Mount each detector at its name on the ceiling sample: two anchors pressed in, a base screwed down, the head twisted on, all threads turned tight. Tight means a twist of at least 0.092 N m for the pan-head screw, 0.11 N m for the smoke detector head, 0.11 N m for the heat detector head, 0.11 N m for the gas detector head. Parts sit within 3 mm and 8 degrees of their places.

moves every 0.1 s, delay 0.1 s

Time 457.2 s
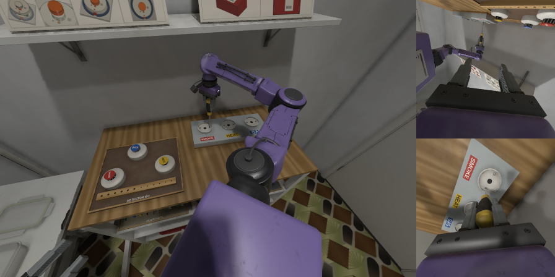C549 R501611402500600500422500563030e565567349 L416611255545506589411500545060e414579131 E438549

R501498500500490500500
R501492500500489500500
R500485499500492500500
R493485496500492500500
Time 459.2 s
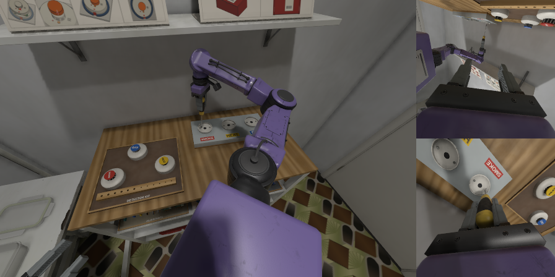C549 R491606397500600500466500406030e560570352 L416611255545506589411500545060e415579131 E438549

R500500502501434500500
R499500502501433500500
R499500502501433500500
R498500502500433500500
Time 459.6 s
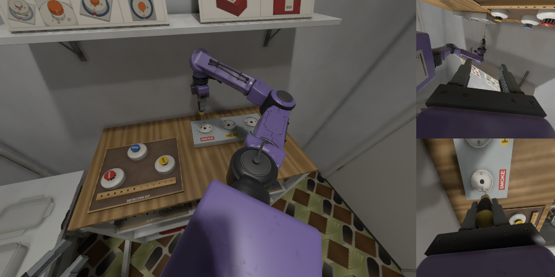C549 R491606397500600500541500409030e560571352 L416611255545506589411500545060e415579131 E438549

R498500501500434500500
R497500501500434500500
R498500500501434500500
R498500500501434500500
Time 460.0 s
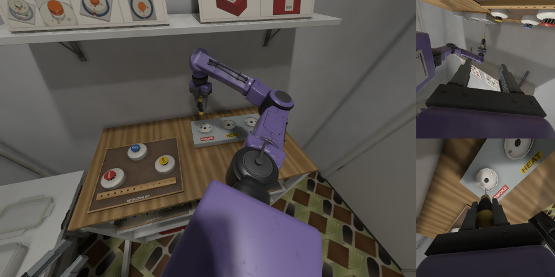C549 R491607398500600500593500463030e559571353 L416611255545506589411500545060e415579131 E438549

R498500499500437500500
R498500500500455500500
R499500500
R500499500500492500500
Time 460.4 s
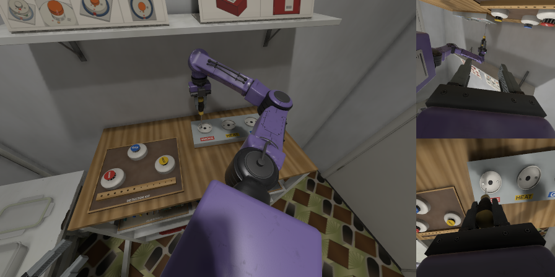C549 R490607398500600500595500533030e558572353 L416611255545506589411500545060e414579131 E438549

hold
hold
hold
R494501506
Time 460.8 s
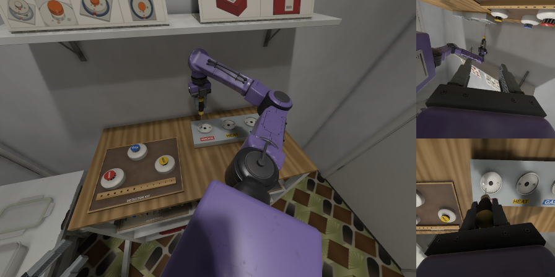C549 R490607398500600500592500539030e558572353 L416611255545506589411500545060e414579131 E438549

R489502511
R488504511
R492505506
R497506502
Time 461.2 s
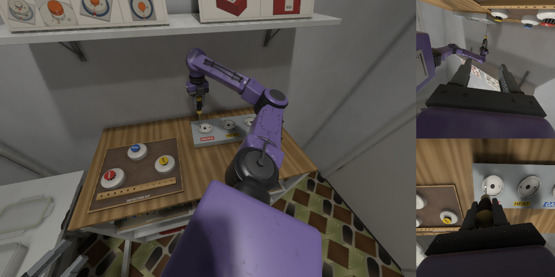C549 R487608401500600500592500539030e555571354 L416611255545506589411501545060e415579131 E438549

R501506500500503500500
R502504500500520500500
R502503499500541501500
R502503500500557500500
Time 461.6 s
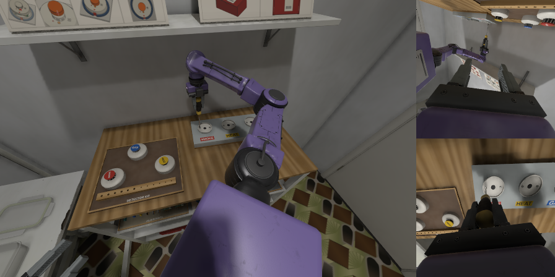C549 R487609401500600501596500529030e554571355 L416611255545506589411500545060e414579131 E438549

R502503500499563500500
R502503500499565500500
R502502499499565500500
R502502498500565500500
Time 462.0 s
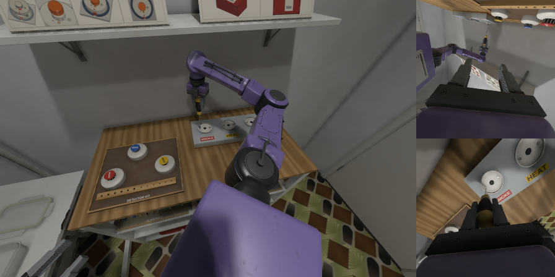C549 R488609401500600500591500459030e555572355 L416612255545506589411500545060e414579131 E438549

R502502498500565500500
R501502498499565500500
R501502498499565501500
R501502497499565501500
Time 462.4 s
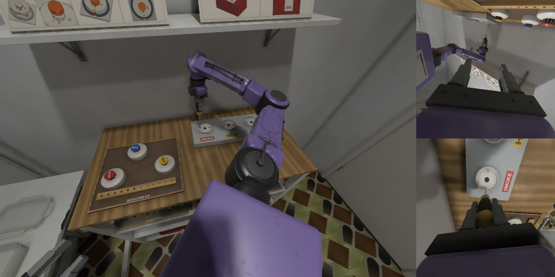C549 R488609401500600500540500408030e556572354 L416611255545506589411500545060e414579131 E438549

R500502497500565501500
R499502497499566500500
R499502498499565500500
R498502498499565500500
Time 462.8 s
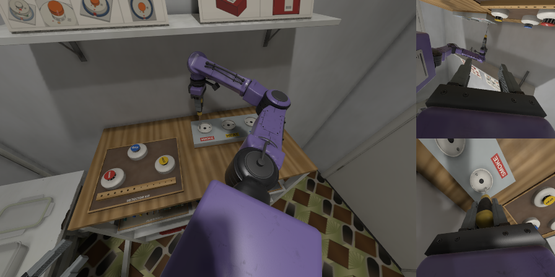C549 R488609400500600501466500406030e556572354 L416611255545506589411500545060e414579131 E438549

R498503498500565501500
R498503498500565501500
R498503499500565501500
R497503500499565501500
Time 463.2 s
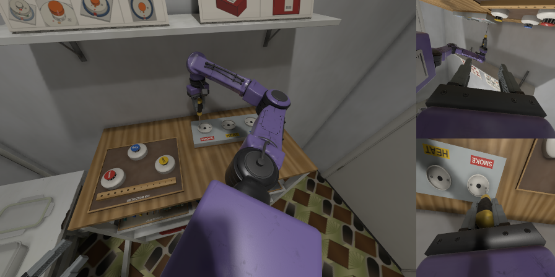C549 R488609399500600501411500454030e556572354 L416611255545506589411500545060e414579131 E438549

R497503500499566500500
R497503500499566500500
R497503500500565500500
R498503501500565501500
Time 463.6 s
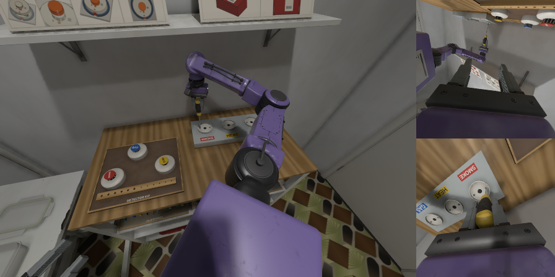C549 R487609399500600500404500527030e556572354 L416611255545506589411500545060e415579131 E438549

R498503502500561501500
R499503502499545501500
hold
hold
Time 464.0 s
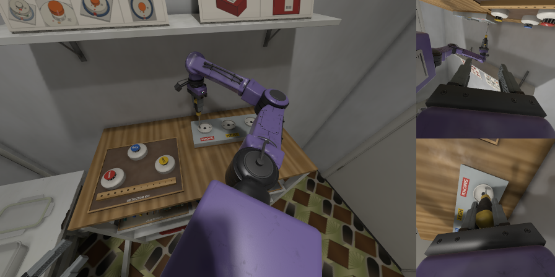C549 R486609399500600500438500579030e555572355 L416611255545506589411500545060e414579131 E438549

R500503500500502500500
hold
hold
hold
R500500500499494500500
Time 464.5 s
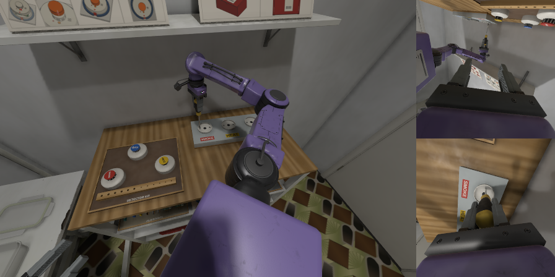C549 R486609399500600501441499581030e555572355 L416611255545506589411500545060e414579131 E438549

R500498500499486500500
R501497499500469500500
R501497498500453500500
R502498498500441500500
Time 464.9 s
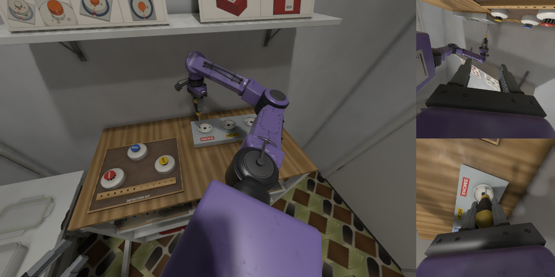C549 R486609399500600500431500572030e555571354 L416611255545506589411501545060e415579130 E438549

R503499498500437500500
R503500500500436500500
R503500500500435500500
R502500501500435500500
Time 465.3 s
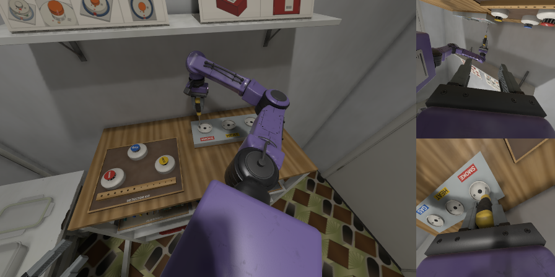C549 R487609399500600500401500511030e556572354 L416611255545506589411500545060e415579131 E438549

R502499501500435500500
R502500501500435500500
R502499501501435500500
R502500502501435500500
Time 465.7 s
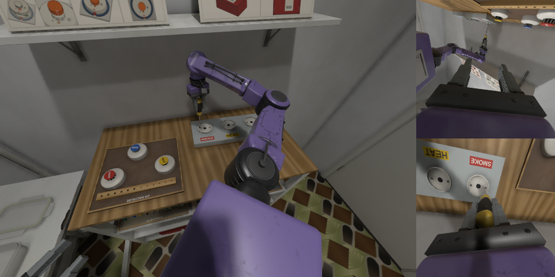C549 R488609399500600500420500440030e556572354 L416611255545506589411500545060e415579131 E438549

R502500502501435500500
R501500503500435500500
R500499502500435500500
R499499502500435500500
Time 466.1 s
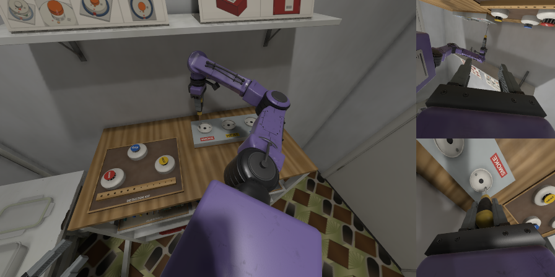C549 R488609400500600500482500402030e557573354 L416611255545506589411500545060e414579131 E438549

R499499502501435500500
R499500502501435500500
R498500502501435500500
R498500501500435500500
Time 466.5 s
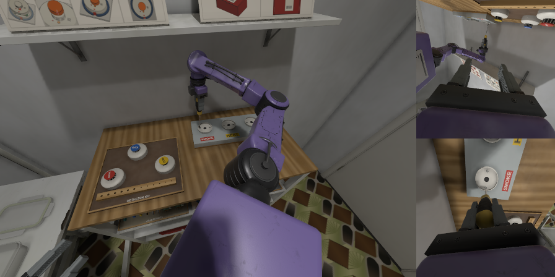C549 R488609400500600500554500416030e556573354 L416611255545506589411500545060e415579131 E438549

R497500501500435500500
R497499501500435500500
R497499500500435500500
R498499499500435500500
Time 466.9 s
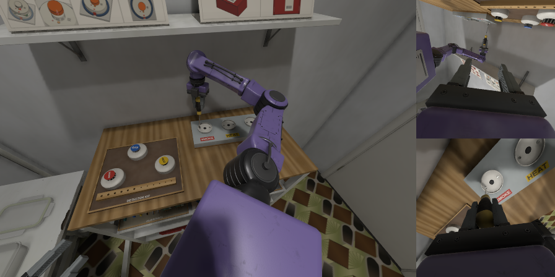C549 R487609401500600500597500476030e555572355 L416611255545506589411500545060e415579131 E438549

R498499499501435500500
R498500499501435500500
R498500499500439500500
R498501499500456500500
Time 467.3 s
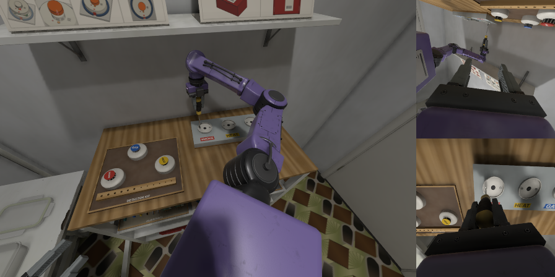C549 R487609401500600500587500549030e554572355 L416611255545506589411500545060e415579131 E438549

R499503499500479500500
R500503500500507500500
R501503500500527500500
R501503501499540501500
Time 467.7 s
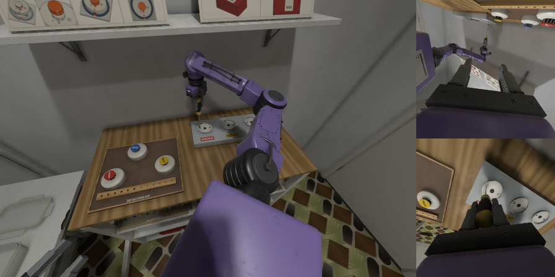C549 R486609401500600501565499576030e554572355 L416611255545506589411500545060e414579131 E438549

R502502501499545501500
R502502501499547501500
R502502500500545500500
R501502500499532500500
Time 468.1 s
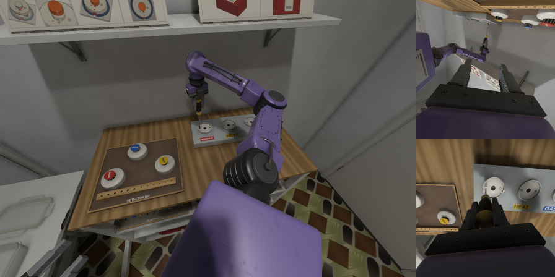C549 R487609401500600500593500537030e555573355 L416611255545506589411500545060e414579131 E438549

hold
R500502500499506500500
hold
hold
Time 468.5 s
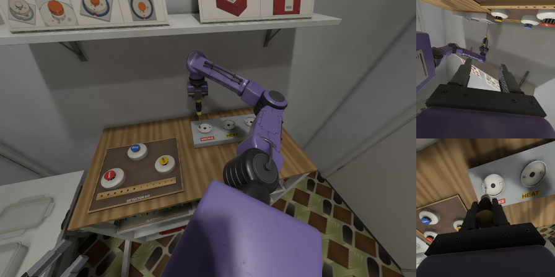C549 R487609401500600500599500510030e555573355 L416611255545506589411500545060e414579131 E438549

hold
R501502500499521500500
R501502500499542500500
R502502499499560500500
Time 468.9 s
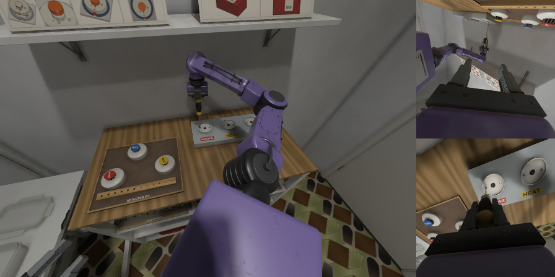C549 R487609401500600500600500500030e555573355 L416611255545506589411500545060e414579131 E438549

R502502499500565500500
R502502498500567500500
R502502498499567501500
R502502498499567501500
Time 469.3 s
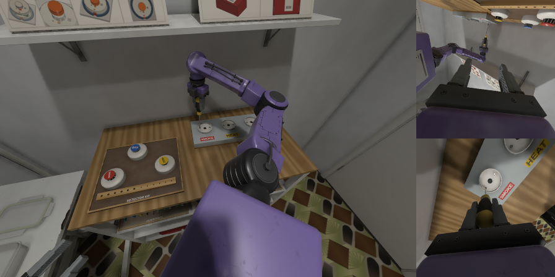C549 R488610401500600501574500433030e555573355 L416611255545506589411500545060e414579131 E438549

R502502498499566501500
R501502498499566500500
R500502497499566500500
R499502497499567500500
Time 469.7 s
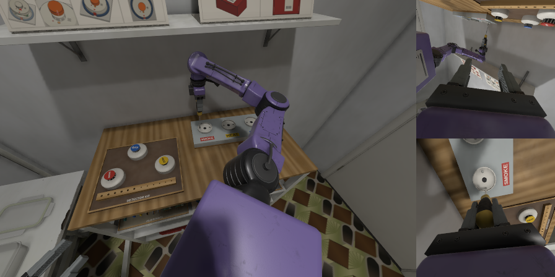C549 R488610400500600500508501400030e556573354 L416611255545506589411500545060e414579131 E438549

R499502497499567500500
R499502497499567501500
R498502498499567501500
R498502498499566500500
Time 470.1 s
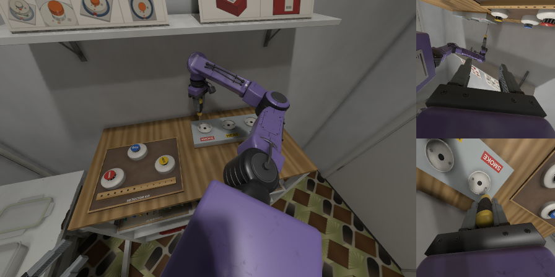C549 R488610399500600501436500423030e556573354 L416611255545506589411500545060e414579131 E438549

R497502499499566500500
R497502499499566500500
R497502499500567501500
R497502500500567501500
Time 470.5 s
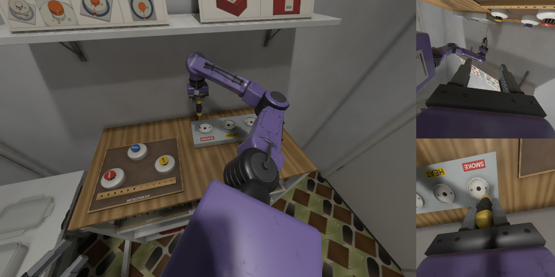C549 R487610399500600500401500488030e556573354 L416611255545506589411500545060e415579131 E438549

R497501500500567501500
R497501501499567501500
R498501502499562500500
R499500501
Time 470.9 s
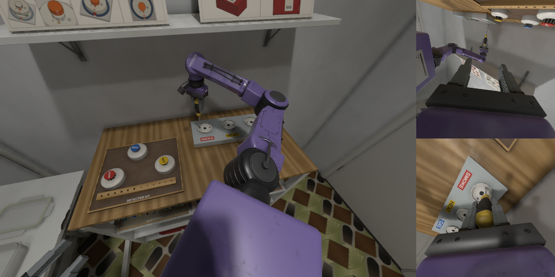C549 R486610399500600500420500560030e556573354 L416611255545506589411500545060e414579131 E438549

R500498500500511500500
R501498499500479501500
R502498498500455500500
R502499498500442500500
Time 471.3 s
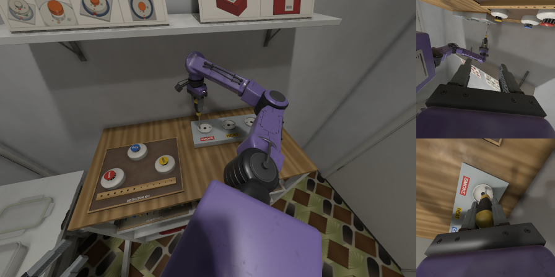C549 R486609399500600500426500567030e555572354 L416611255545506589411500545060e415579131 E438549

R502499499500436500500
R502499500500435500500
R503500500500435500500
R503500500500435500500
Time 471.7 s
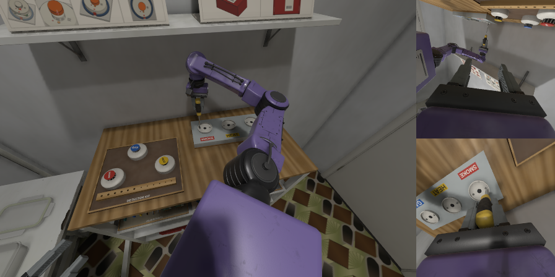C549 R487609399500600500400500501030e556573354 L416611255545506589411500545060e415579131 E438549

R503500501500435500500
R502499501500435500500
R502499502500435500500
R501499502501435500500
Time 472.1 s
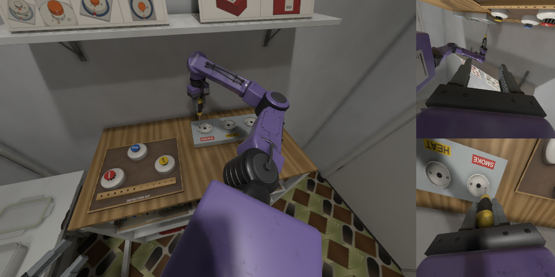C549 R488609399500600499426499433030e556573354 L416611255545506589411500545060e414579131 E438549

R501500502501435500500
R501500502501435500500
R500500502500435500500
R500499503500435500500
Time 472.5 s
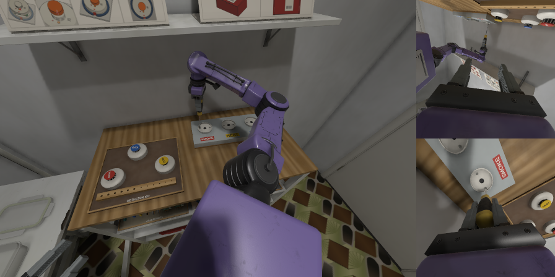C549 R488609400500600500492500400030e556574354 L416611255545506589411500545060e414579131 E438549

R499499503500435500500
R499499502501435500500
R498500501501435500500
R498500501501435500500
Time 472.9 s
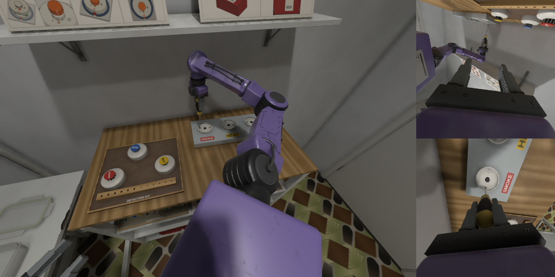C549 R488609401500600500562500422030e556573354 L416611255545506589411500545060e415579131 E438549

R498500501500435500500
R497499501500435500500
R497499500500435500500
R497499500500435500500
